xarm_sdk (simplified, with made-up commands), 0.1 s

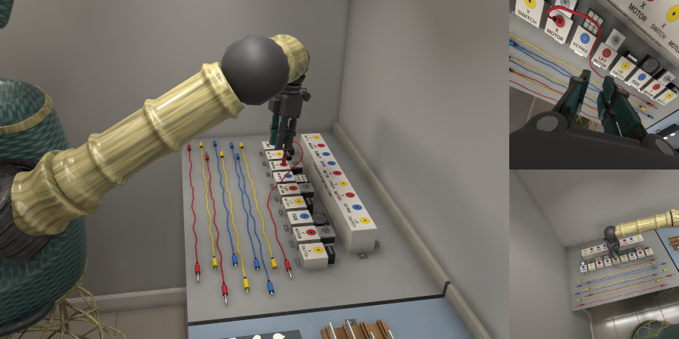R 751 15 192, -12 0 -99, -2 -100 0, 24. Base. Camera 175 -1055 810, 36 78 -51, 91 -42 1
arm.set_servo_cartesian([751.0, 15.3, 192.0, 179.9, 6.8, -1.1])
arm.set_gripper_position(180)
base.move(0.0, 0.0, 0.0)

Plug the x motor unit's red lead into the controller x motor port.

arm.set_servo_cartesian([739.6, -15.0, 194.7, 179.8, 13.8, 9.9])
base.move(0.1, 0.0, 0.0)
